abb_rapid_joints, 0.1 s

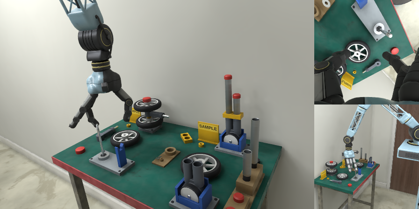R joints -23 47 -5 111 10 23 -127, 634 200 129, -1 0 -100, -74 67 1, 85, tips 0 -55 177, 30 124 157, 0 53 178, -30 122 159. Torso joints 666. Camera 163 -387 420, 74 58 -33, 59 -80 -11
MoveAbsJ [-23.1,47.0,-5.0,110.6,9.8,23.2,-127.0], vmax, fine, tool0;
g_MoveTo 85.0;
Set_thumb [0.0,-54.9,176.6];
Set_index [30.3,124.4,157.2];
Set_middle [0.0,53.4,178.2];
Set_ring [-30.3,122.2,159.2];
Set_torso [665.6];

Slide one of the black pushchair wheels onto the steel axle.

MoveAbsJ [-22.5,49.7,-5.1,107.0,11.6,24.0,-129.5], vmax, fine, tool0;
g_MoveTo 105.1;
Set_thumb [0.0,-66.9,175.6];
Set_middle [0.0,65.4,178.2];
Set_ring [-30.3,126.1,155.4];
Set_torso [666.8];
